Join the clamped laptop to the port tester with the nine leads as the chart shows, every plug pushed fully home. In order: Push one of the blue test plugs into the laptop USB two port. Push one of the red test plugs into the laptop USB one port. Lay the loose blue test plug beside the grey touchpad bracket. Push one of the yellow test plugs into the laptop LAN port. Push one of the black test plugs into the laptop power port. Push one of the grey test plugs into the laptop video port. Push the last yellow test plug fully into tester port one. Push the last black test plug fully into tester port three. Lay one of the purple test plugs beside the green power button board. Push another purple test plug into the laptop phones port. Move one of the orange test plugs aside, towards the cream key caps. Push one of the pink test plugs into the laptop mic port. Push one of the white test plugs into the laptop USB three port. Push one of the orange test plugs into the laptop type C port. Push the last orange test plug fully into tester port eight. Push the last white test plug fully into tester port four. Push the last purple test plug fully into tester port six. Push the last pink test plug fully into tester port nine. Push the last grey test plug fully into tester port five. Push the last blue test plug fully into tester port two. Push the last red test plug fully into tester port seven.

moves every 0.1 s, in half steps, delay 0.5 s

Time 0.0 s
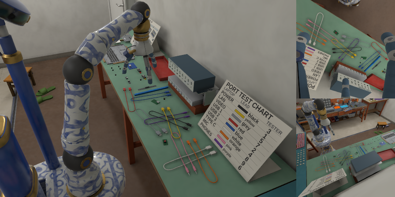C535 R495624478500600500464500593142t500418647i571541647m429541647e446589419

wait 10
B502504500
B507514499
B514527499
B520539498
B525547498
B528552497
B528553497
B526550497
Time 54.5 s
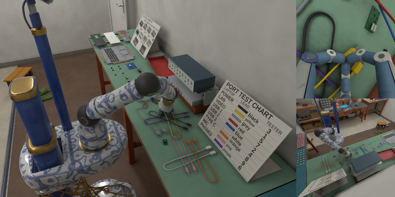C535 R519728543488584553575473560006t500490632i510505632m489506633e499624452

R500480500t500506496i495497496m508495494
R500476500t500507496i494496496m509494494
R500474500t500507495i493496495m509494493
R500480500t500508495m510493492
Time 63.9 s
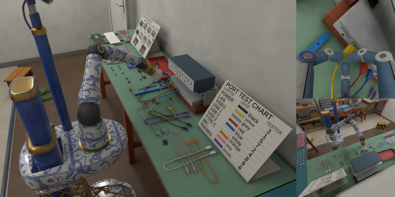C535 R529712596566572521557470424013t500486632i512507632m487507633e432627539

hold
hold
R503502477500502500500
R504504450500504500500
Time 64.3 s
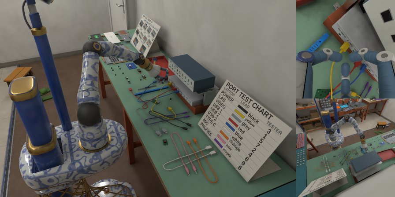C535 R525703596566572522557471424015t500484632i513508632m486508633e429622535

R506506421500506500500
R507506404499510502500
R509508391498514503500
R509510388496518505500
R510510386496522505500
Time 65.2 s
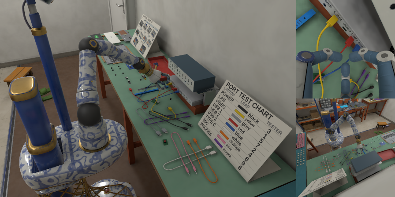C535 R526704575567573517552471420015t500484632i513508632m486508633e426614529

R511508389498540509500
R511508395497546510500e522500502
R510508399499550512500e527506508
R513510409499552512500e535514514
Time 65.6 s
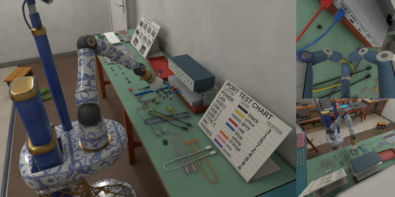C535 R528707551566575505540471413015t500484632i513508632m486508633e426610525

R513516419501550511500
R517522440501538508500
R518526458499522504500
R512518479499510502500
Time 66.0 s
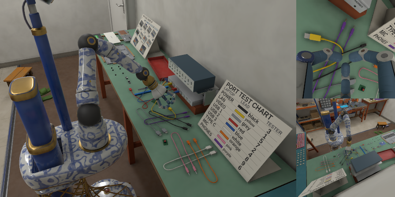C535 R530709528560579487516472405015t500484632i513508632m486508633e429609524

hold
hold
hold
R518514494499494502500
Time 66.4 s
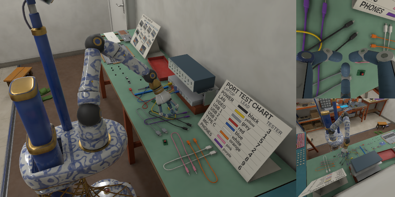C535 R532712511547583470487473405015t500484632i513508632m486508633e437611526

R537530486500490503500
R554548476502484501500
R558556474502482501500
R540554481
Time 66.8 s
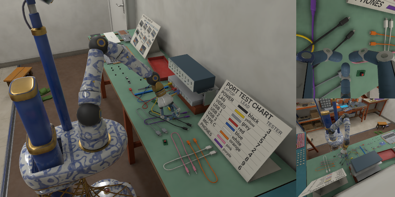C535 R533714508545583468482473405015t500484632i513508632m486508633e440613528

R520544490501494498500
R507526498
hold
Rt500499501
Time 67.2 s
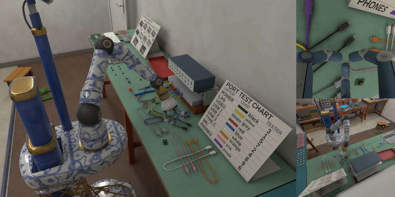C535 R540720505546584470489472405015t500484632i513508632m486508633e449615527

hold
Rt500502501i498499500m501498501
R501506498t500504501i496498500m503497501
Ri498499501
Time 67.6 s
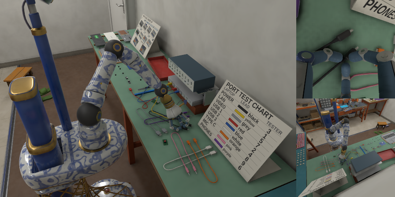C535 R545728503547584473494473404015t500485632i513508632m487508632e459618527

Rt500505500i500501500m504497500
Rt500505500i501501500m504497500
Rt500502500m504497500
R501504498t500499500m502498500
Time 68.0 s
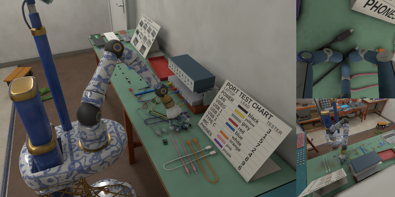C535 R545729503547584474494473404014t500485632i513508632m487508632e459618526

Rt500504497i495497498m505496496
Ri494497497m505495495
Ri495497498m504496496
R501502498
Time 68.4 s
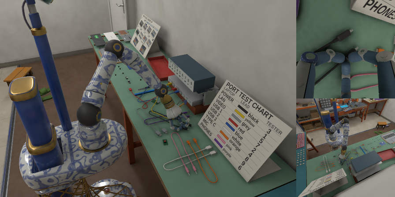C535 R545729503547584473494473404008t500490633i513508632m491507633e459618526

R501498498
R501492498
R500484500
R500478500t500504497i498499499m505496496
R500476500t500505497i497498499m506496496
R500476500i497498498m507495495
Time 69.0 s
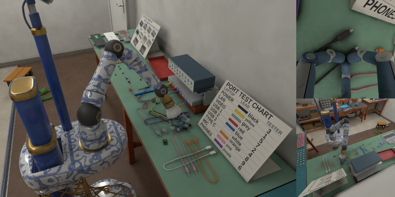C535 R545729503547584473494473404006t500490633i511506631m491506633e459618526

R500484500t500506496i496498497m508495494
Rt500507496i496498498m508494494
Rt500507496i496498498m509493493
Rt500507495
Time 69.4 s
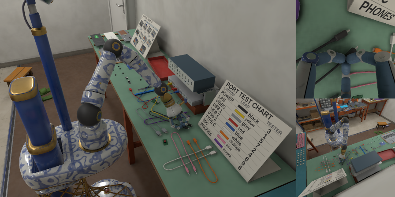C535 R545725502547584473494473404004t500491633i509505630m492506633e457616525

R500496500t500508495i495497497m510492492
R499476502t500509494i494496496m511491491
R498450506i493496495m512491490
R492424519500494500500t500510493m513490489
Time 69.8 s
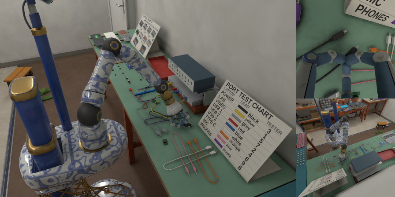C535 R545723502547584473494473404001t500492632i507504629m493507633e456615524

R488410539500490500500i492495494m513490488
R478410561500484500500t500511492i491495493m514489487
R471422576498480499500i490494493
R465436590498478499500t500512491i490494492m515488486
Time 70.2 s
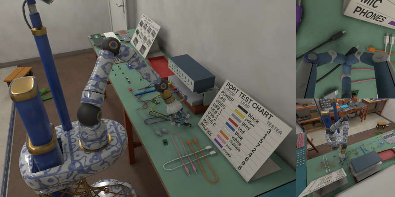C535 R545721503548584473494473404001t500492633i507504629m493507633e455614524

R464448599500476500500i489494491m516488485e455484483
R463462603500474500500t500513490i489493490e464488487
R460474606501472498500t500514490i488493490m517487484e470496497
R459484610501472498500t500514489i487492489m518487483e474502505
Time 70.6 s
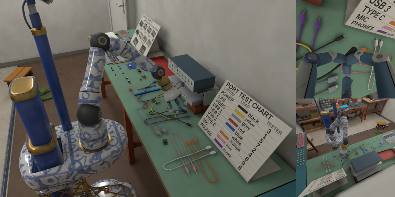C535 R542702512550584478503473404000t500493633i506504629m493507633e444606519

R461492609501472498500t500515489m518486482e481506508
R461498609501472498500
R461502609501472498500t500516488i485491487m520485480
R459508608501470498500t500515488i486492488m519486481
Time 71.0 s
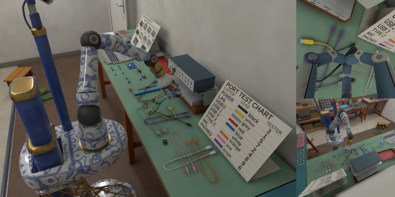C535 R535692533553584487520473406000t500493633i506504630m493507633e434602515

R460514606501470498500t500517486i484490485m521484478
R460522606503472500500t500518485i483490484m522484477
R463528606503472500500i483490483m522483476
R465534600503474500500t500518484i482489482m522483475
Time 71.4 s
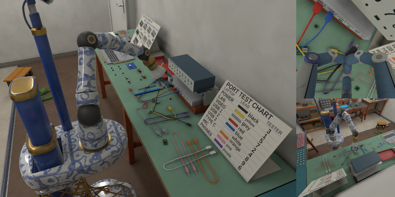C535 R527691556556583499538473411000t500493633i506504630m494507634e430603517

R466538593503476500500t500519483i481489481m523483474
R472534575503480500500m524482473
R481526554503484500500t500520482i480488480m524482472
R491514528i480488479
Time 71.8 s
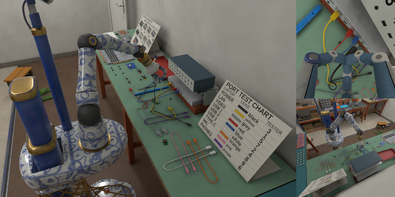C535 R519694579556582510554473421000t500493633i506504630m494507634e428608523

Rt500519483i481489481m523483474
Rt500516487i485491486m519485480
Ri486491487
R500498500
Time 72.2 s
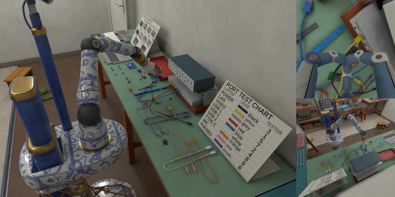C535 R513701597554582519566473430000t500493633i506504630m494508634e429615530

hold
hold
hold
hold
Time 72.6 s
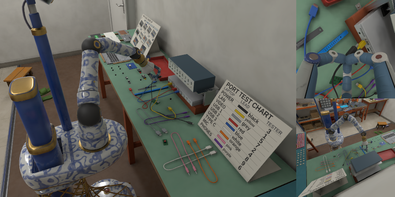C535 R512703599553582521568474431000t500493634i506504631m494507634e429616531

hold
hold
R502502501
R509516505503504502500
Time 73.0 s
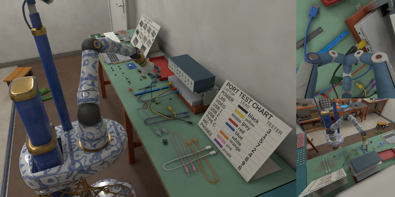C535 R512702599553582521568474431000t500493634i506504631m494507634e429616531

R519530508506508505500
R533544513508512506500
R540550516511514506500
R539544518509512505500i485491486m520484479
R533526513t500518485i483490483m522483476
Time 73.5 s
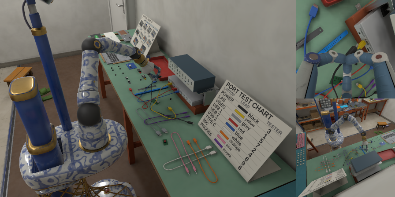C535 R512703600553582521568474431000t500493634i506504631m494507634e430616531

R519510508502502501500t500520483i481488480m524482473
Rt500519483i481489481m523483474
R501500498t500516487i485491486m519485480
hold
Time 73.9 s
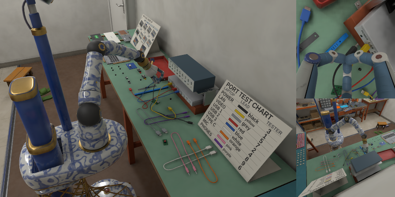C535 R517709602552583521564479426000t500493634i506504631m494507634e435622536

hold
R504498501
R507498501
R508500499
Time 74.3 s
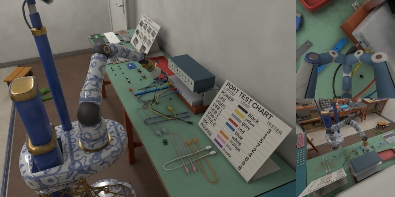C535 R522714604552583521561482422000t500493634i506504631m494508634e439626538

R507502501
R507502501
R510504500
R510502500
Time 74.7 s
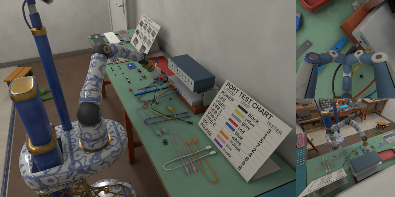C535 R522714604552583521561482423000t500493634i506504631m494508634e439626538

R510500503i484491485m520484478
R512500504t500518485i482490483m522483476
R513500505t500520482i481488480m524482472
R516500505i480488479m525482471
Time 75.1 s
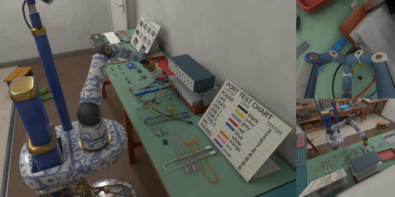C535 R524715604552583521561482423000t500493634i506504631m494508634e441627538

R518500506t500521482
R522500507
R521502506
R501500498
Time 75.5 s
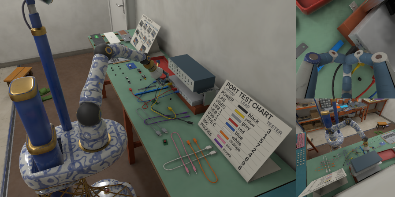C535 R525715605552583521561482423000t500493634i506504631m494507634e442628539

hold
hold
hold
hold
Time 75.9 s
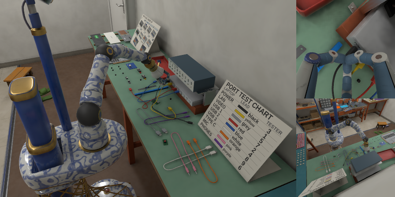C535 R527715605551583521561482423000t500493634i506504630m494508634e443629539

hold
R501500498
R500500497
Rt500521481
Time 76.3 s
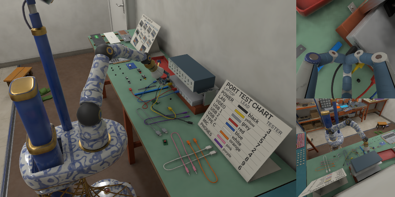C535 R527715605552583522561482422000t500494634i506504631m494508634e443628539

R498500499i479488478
hold
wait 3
Rt500518483i481489481m523483473
Rt500509491i490494491m513489486
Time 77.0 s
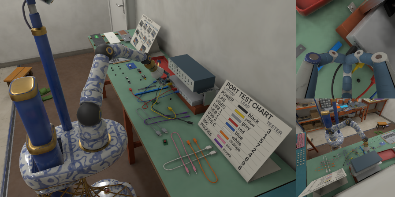C535 R527715605552583522561482422000t500494634i506504631m494508635e442628539

Rt500497497i501500499m500497495
Rt500493499i505503502m494500498
Rt500493499m493500498
Rm493500500
Rt500499501i503502502m497500501
hold
R498494499t500501500i503501501m501500500
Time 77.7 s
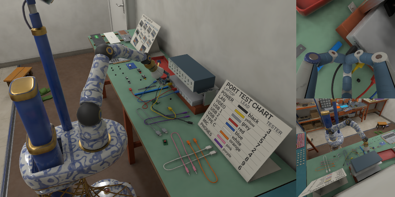C535 R527715605552583521561482422000t500493633i507503630m495507634e442628539

R497484498i503501502m501500500
R492472497t500497500i503502501m499501500
R488458493t500497500i502501500
R483454492i501501499
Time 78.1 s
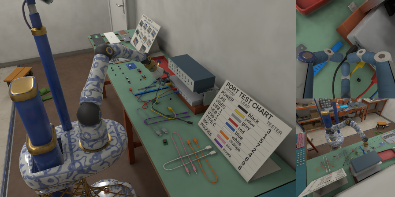C535 R526715605552583522561482423011t500486632i510506632m487507632e442628539

R483456492
R488470496
hold
hold
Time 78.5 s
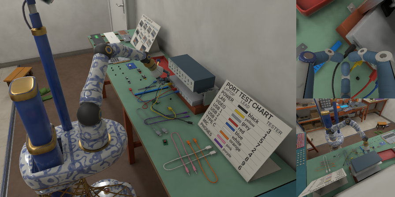C535 R526712604552583522561482423012t500487633i513507633m488507633e441626538

hold
R494500475500502500500
R486502446500504500500
R478504417500508500500
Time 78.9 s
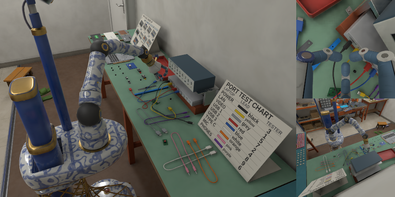C535 R522704603552583522561483423015t500484633i514508632m487508633e438621534

R474508401499512502500
R471508391497516500500
R472508387496520499500
R470508385494524501500
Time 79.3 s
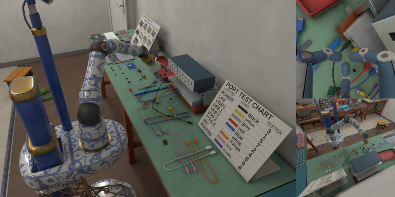C535 R522703601552583521560482422015t500484633i514508632m487508633e438620534

R470510385496526502500
R470510385496530502500
R470508385494532501500
R471508388494536501500
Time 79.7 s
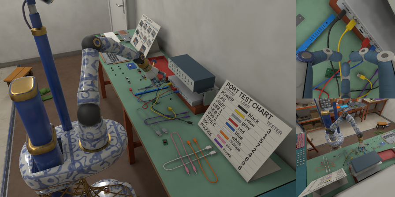C535 R517705582553583518555483418016t500484633i514508632m487508633e430611526

R471508388494540501500
R472510389493546502500
R472508389492552501500
R475508399492556501500
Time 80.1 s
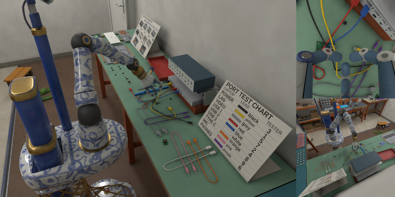C535 R510706558555583507540482410016t500484633i514508632m487508633e420606519

R478506412492558504500
R484510419493560505500e502524530
R488514425493556505500
R496522441495540503500
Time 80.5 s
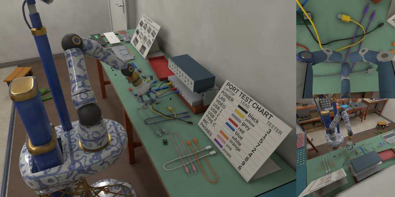C535 R504708534553584490514479403016t500484633i514508632m487508633e411605516

R503526457496526502500
R504518475
hold
hold
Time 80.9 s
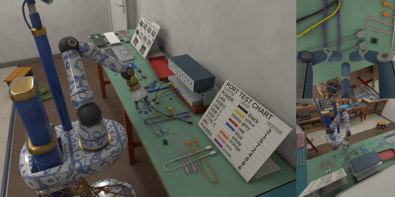C535 R499710514543584467476475406016t500484633i514508632m487508633e407610520

hold
R517514488500498500500
R534530476500494500500
R550548465500490500500
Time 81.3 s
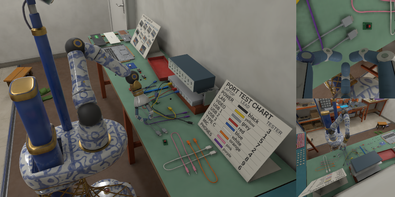C535 R498714504533584457457472414016t500484633i514508632m487508633e411614526

R551556461501488498500
R537554468503490500500
R519542482
R505524494
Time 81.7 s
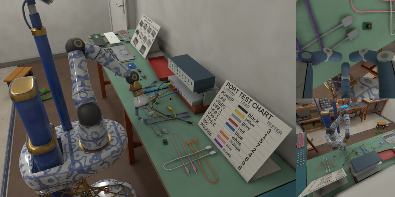C535 R499715503534584457458472414016t500484633i514508632m487508633e413614526

hold
R500508497500500500500
Rm498499501
R500506497t500502501i498499500m501498501
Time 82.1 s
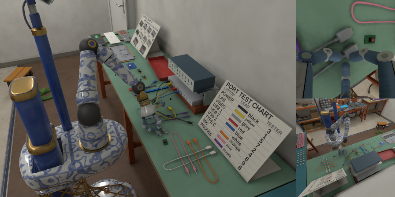C535 R508726496536584459464472411016t500484633i514508632m487508633e428617531

Rt500504501i496498500m503497501
hold
Rt500505500i496497500m504496500
R502504497t500505500i499500500m504496500
